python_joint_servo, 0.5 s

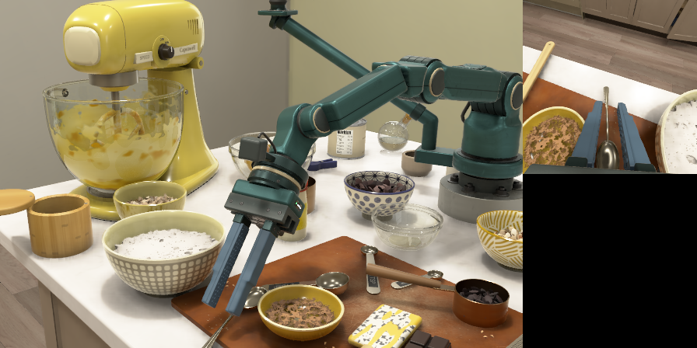R joints 20 73 32 19 34 154, 533 -196 802, 69 -7 -72, -10 -100 0, 22. Camera 1026 115 1141, -84 -45 -31, -47 88 0
arm.servo_j([0.357, 1.268, 0.566, 0.325, 0.587, 2.681])
arm.gripper.move(0.022)

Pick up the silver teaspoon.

arm.servo_j([0.355, 1.376, 0.440, 0.320, 0.600, 2.690])
